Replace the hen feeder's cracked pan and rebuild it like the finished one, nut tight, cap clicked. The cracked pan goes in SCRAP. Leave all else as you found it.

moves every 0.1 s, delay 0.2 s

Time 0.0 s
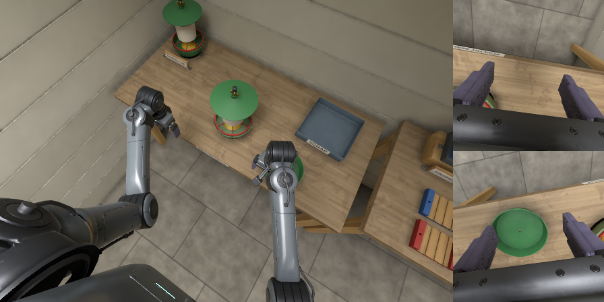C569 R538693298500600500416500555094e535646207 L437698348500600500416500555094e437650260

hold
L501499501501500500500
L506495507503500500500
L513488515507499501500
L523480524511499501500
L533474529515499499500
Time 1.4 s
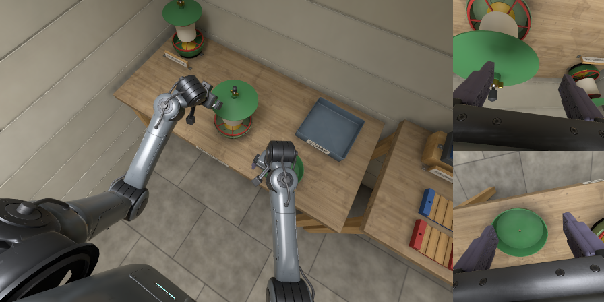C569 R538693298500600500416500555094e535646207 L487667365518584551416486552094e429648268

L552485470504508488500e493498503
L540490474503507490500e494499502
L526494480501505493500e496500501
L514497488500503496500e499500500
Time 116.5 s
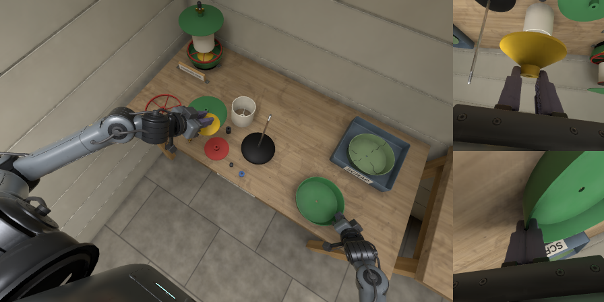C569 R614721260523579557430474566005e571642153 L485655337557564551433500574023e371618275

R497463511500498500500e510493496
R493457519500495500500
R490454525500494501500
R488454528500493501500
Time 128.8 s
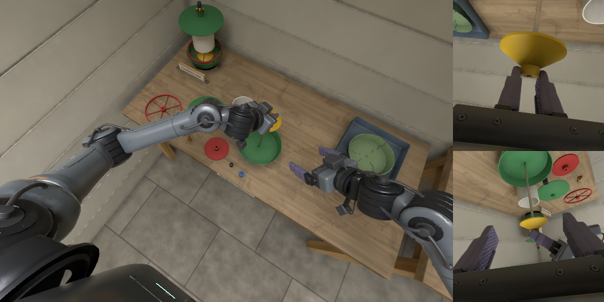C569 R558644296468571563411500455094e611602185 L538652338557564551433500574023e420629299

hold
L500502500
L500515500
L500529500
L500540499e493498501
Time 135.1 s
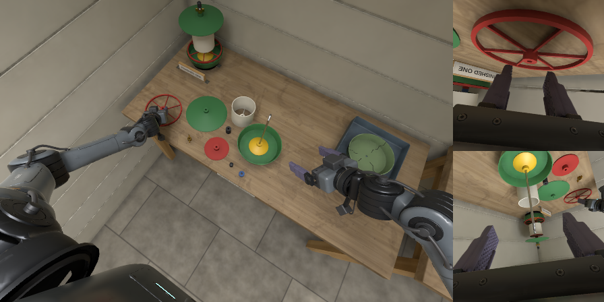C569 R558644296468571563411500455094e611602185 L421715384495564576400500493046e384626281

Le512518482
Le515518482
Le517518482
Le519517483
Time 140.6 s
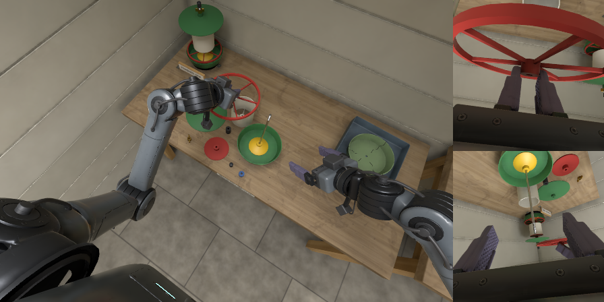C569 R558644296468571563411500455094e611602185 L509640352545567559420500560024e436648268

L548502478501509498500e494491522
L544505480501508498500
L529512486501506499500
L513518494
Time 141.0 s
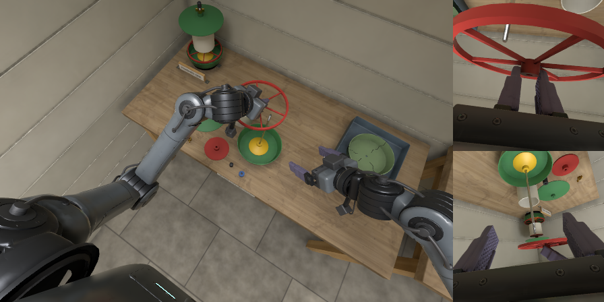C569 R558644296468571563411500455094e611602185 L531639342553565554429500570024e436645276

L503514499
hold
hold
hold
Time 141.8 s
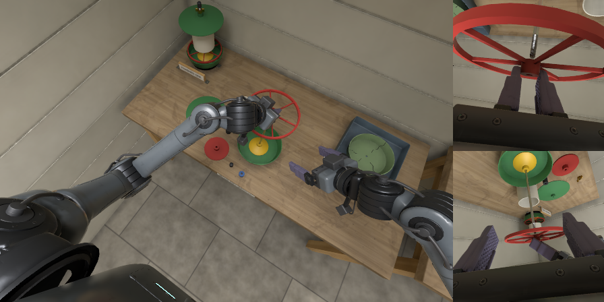C569 R558644296468571563411500455094e611602185 L539645338556565551433500574024e431642282

L499508500
L500503500
hold
hold
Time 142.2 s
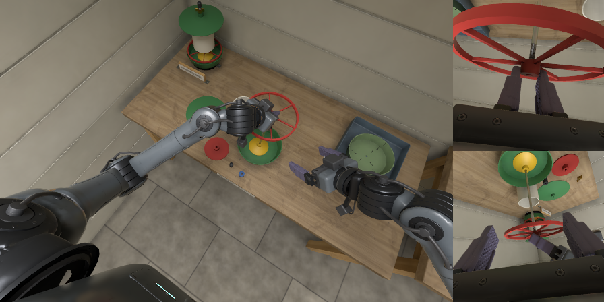C569 R558644296468571563411500455094e611602185 L539648339556565552433500574024e428641283

L500507500
L499513499
L499513499
L500510500
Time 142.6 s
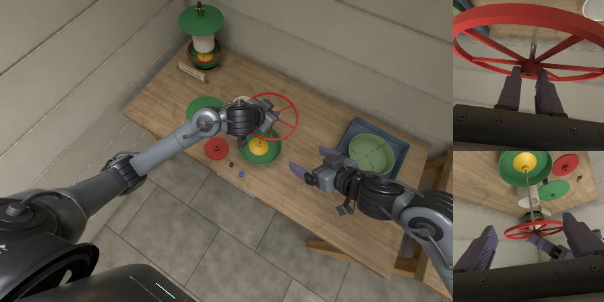C569 R558644296468571563411500455094e611602185 L539649339556565551433500574024e428641284

L501507501
L501504500
L499502500
L498501500
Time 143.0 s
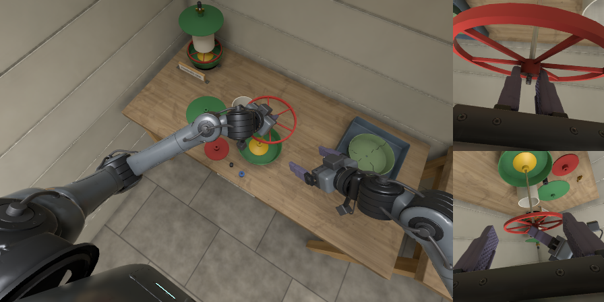C569 R558644296468571563411500455094e611602185 L539654338556565551433500574024e425640285

hold
L500501499
L500503499
L500504500
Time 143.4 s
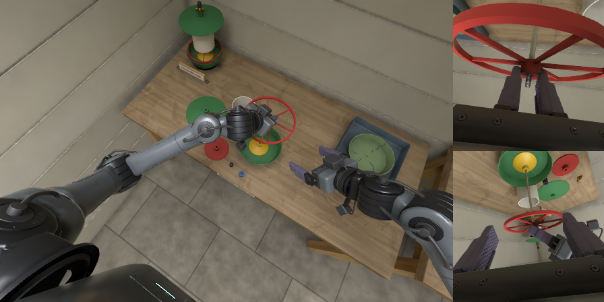C569 R558644296468571563411500455094e611602185 L539655338557564551433500574024e424640284

L500503500
hold
hold
L500515500
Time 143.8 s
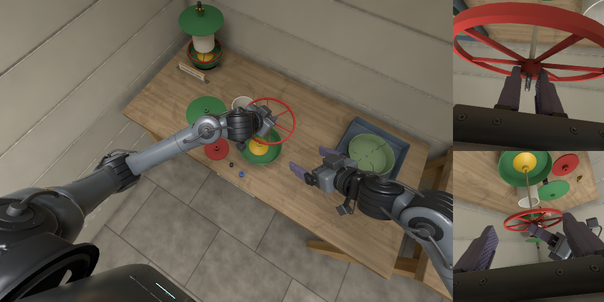C569 R558644296468571563411500455094e611602185 L539656338556564552433500574024e424640285

L500531500
L500542500
L500547500
L500550500
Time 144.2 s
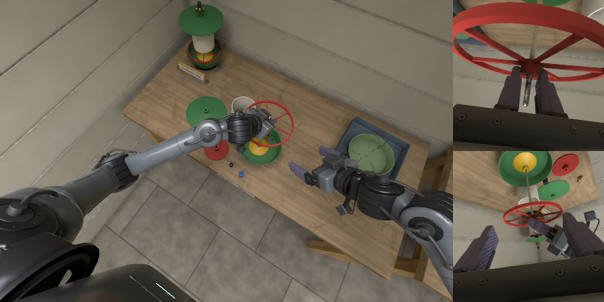C569 R558644296468571563411500455094e611602185 L539663338556565551433500574024e422640285

L499550500
L499550499e505503496
L500548499
L500540500
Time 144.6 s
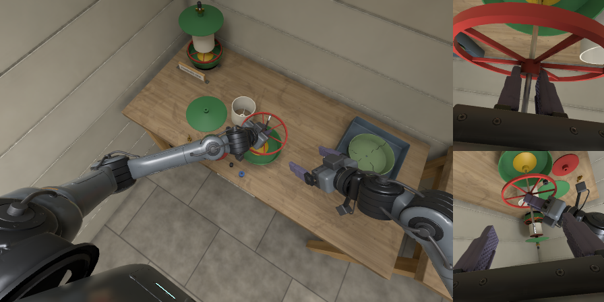C569 R558644296468571563411500455094e611602185 L539684339556565552433500574024e421641284

L500532499
L500522499
L499514500
L500506500
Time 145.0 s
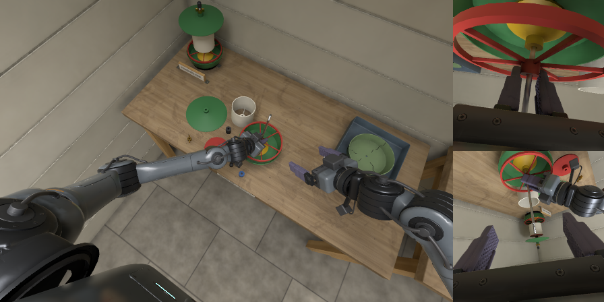C569 R558644296468571563411500455094e611602185 L539703338557564551433500574024e425642281

L500502500
hold
hold
L500500500500500500522
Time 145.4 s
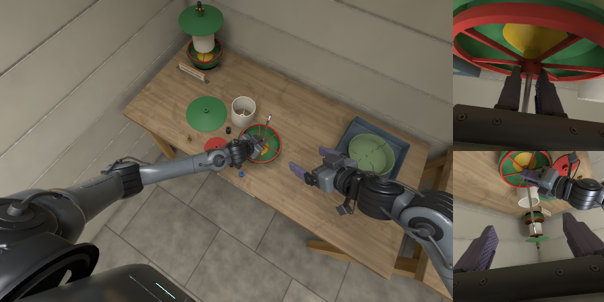C569 R558644296468571563411500455094e611602185 L539706338556565551433500574024e427643281

hold
hold
hold
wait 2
L499498499
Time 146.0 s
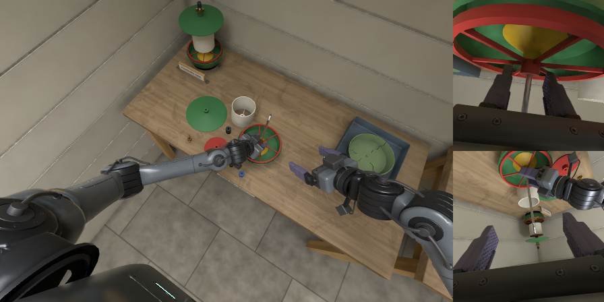C569 R558644296468571563411500455094e611602185 L539706338556565551433500574046e427643281

L493492493
L485486487
L478484479
L476486472500501500500e466497495
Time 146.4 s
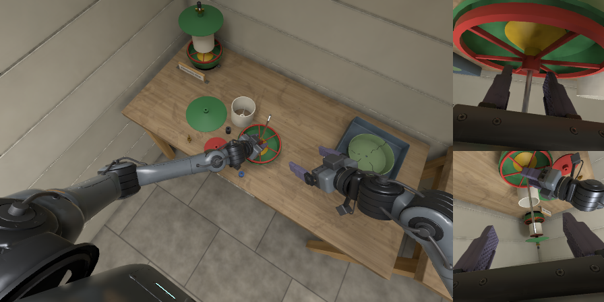C569 R558644296468571563411500455094e611602185 L537704336557565551433500574046e424643280

L474496465e467496492
L473508462499501501500
L474519460499502501500
L476525462499502501500
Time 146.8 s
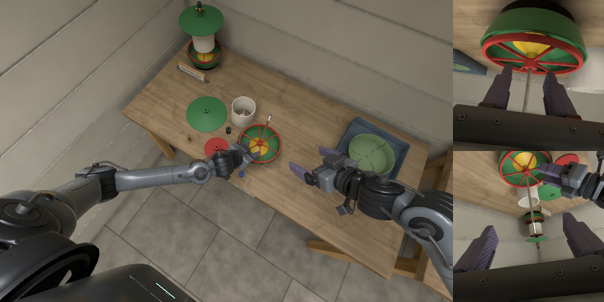C569 R558644296468571563411500455094e611602185 L525700323557565551434500575046e410642277

L478527465
L480526469500501500500
L484522475500501501500
L489516482499501501500
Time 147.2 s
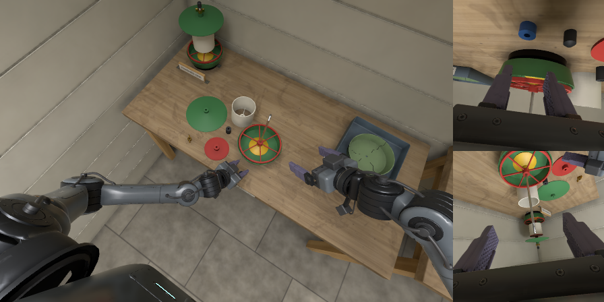C569 R558644296468571563411500455094e611602185 L515711307557566548435500576046e401642270

L495508492
L498503498
hold
hold
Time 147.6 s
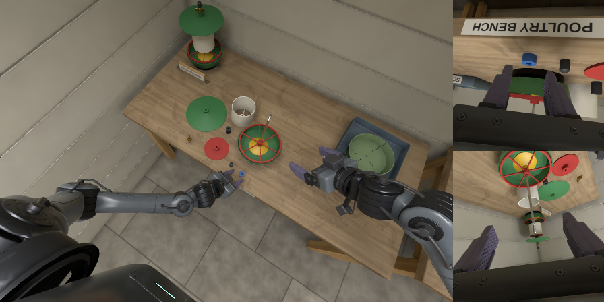C569 R558644296468571563411500455094e611602185 L511717301557567547436500577046e399642266

L507506505
L513511511
L515512512e518505506
L512512510
L510510508
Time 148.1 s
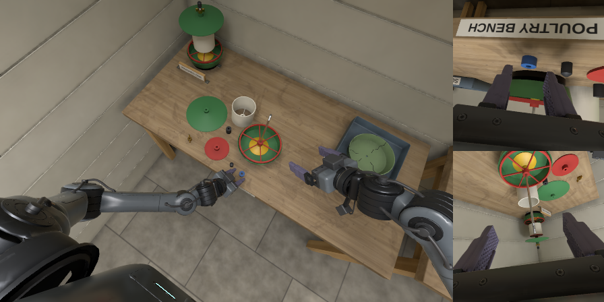C569 R558644296468571563411500455094e611602185 L514719303557567547436500577046e402644266

L508508506
L505505504
hold
hold
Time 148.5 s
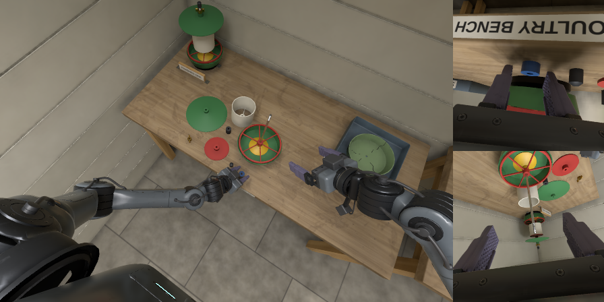C569 R558644296468571563411500455094e611602185 L518724307557567547436500577046e408645268

hold
L500500499500500500460
L500500500500500500460
L500500500500500500460
L500500500500500500460
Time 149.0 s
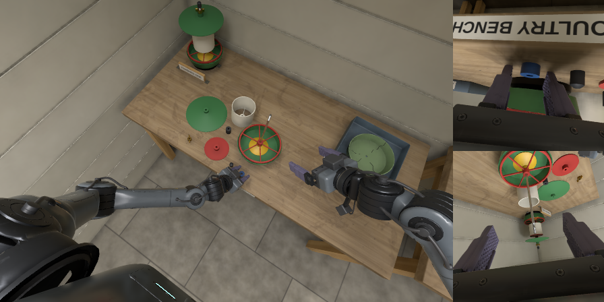C569 R558644296468571563411500455094e611602185 L519724307557567547436500577046e409645268

L500500500500500500473
hold
L500498500
L500487500
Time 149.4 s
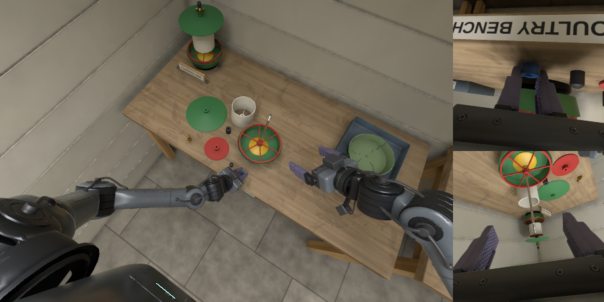C569 R558644296468571563411500455094e611602185 L519724307557567547436500577023e409645268

L500475502
L502464506
L506457509
L509452512e494493514
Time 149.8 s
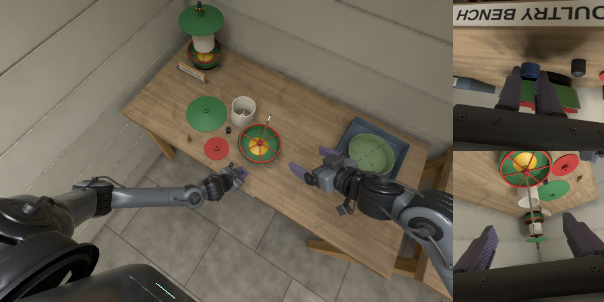C569 R558644296468571563411500455094e611602185 L519718307557567547436500577023e407644269

L510451514501499500500e497493515
L509451516e500494514
L510452515500499500500e502495512
L510452516e505496511
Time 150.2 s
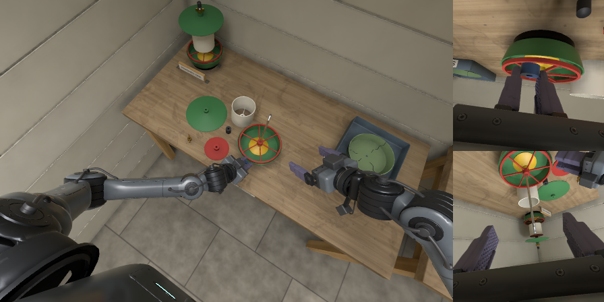C569 R558644296468571563411500455094e611602185 L522698312557567548436500577023e404641274

L510452516e507498509
L510451515500499499500e511501506
L510451514e518505501
R500500500 L511451514e527510496
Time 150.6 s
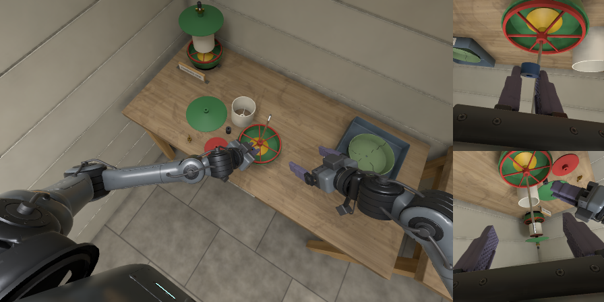C569 R558644296468571563411500455094e611602185 L526677319556567548435500576023e406640279

L511452516e538514489
L511453518500499500500
L513457520
L517469525500499501500
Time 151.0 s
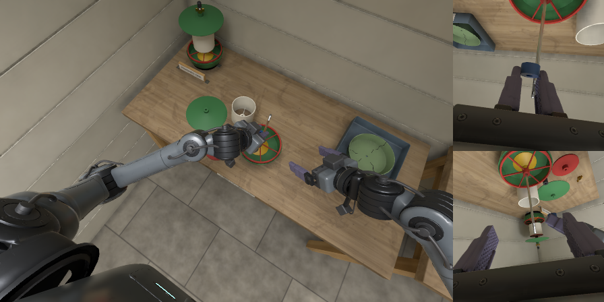C569 R558644296468571563411500455094e611602185 L531655326556566549434500575023e417644277

L519484529
L513501521
L504514509
L500514501
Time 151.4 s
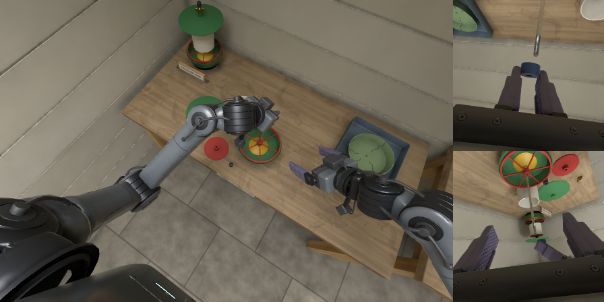C569 R558644296468571563411500455094e611602185 L538641336555567550433500574023e439645275

L500506500
hold
L500500500
hold
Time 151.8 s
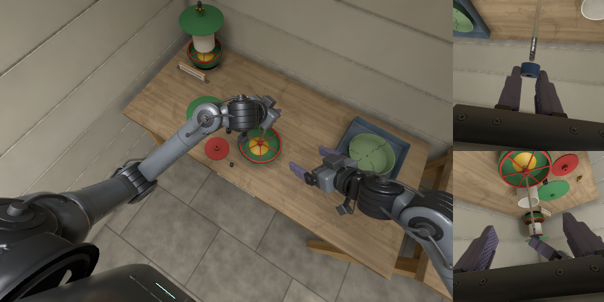C569 R558644296468571563411500455094e611602185 L539646339555567550433500574023e435644279

L499501500
L500503500
L500509500
L500512500
